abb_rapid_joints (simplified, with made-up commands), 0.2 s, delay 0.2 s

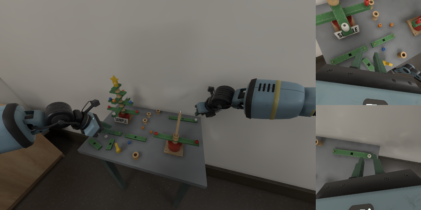R joints 134 41 -120 93 -104 48 53, 652 -243 886, 49 7 -87, 13 -99 0, 26. L joints 117 63 -98 112 -93 46 -2, 542 231 886, 37 -45 -81, -77 -64 0, 31. Torso joints 384. Base. Head 0 38. Camera 209 0 1299, 79 0 -62, 0 -100 0
T_ROB_R: MoveAbsJ [133.7,40.7,-120.4,93.1,-104.0,48.4,52.9], v10, fine, tool0;
T_ROB_R: g_MoveTo 26.4;
T_ROB_L: MoveAbsJ [116.6,63.2,-97.9,112.1,-93.3,45.7,-1.7], v10, fine, tool0;
T_ROB_L: g_MoveTo 31.1;
Set_torso [383.9];
Set_base [0.0,0.0,0.0];
Set_head [-0.2,38.2];

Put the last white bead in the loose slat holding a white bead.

T_ROB_R: MoveAbsJ [133.7,40.7,-120.4,93.1,-104.0,48.4,52.8], v10, fine, tool0;
T_ROB_L: MoveAbsJ [117.8,63.4,-101.6,109.3,-99.7,48.7,10.3], v150, fine, tool0;
